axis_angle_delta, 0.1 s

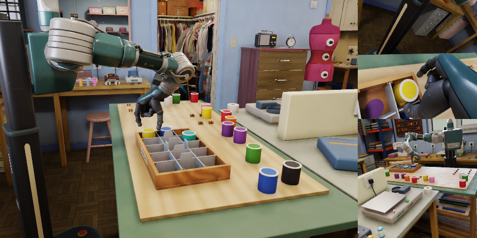R 207 -413 87, -1 0 -100, -37 93 1, 39, tips 15 9 124, 14 83 125, 6 43 70, -10 40 62, -22 40 56. Base. Camera -282 -1132 369, 63 72 -29, 76 -65 1

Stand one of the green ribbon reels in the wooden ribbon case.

position: 2.2 2.1 3.0; rotation: 0.02 -0.05 -1.00 2.4; gripper: 4.0; thumb: 0.0 -0.1 0.0; index: 0.0 0.0 0.0; middle: 0.0 0.1 0.3; ring: 0.0 0.0 0.2; little: 0.0 0.0 0.2
base: 0.0 0.0 0.0
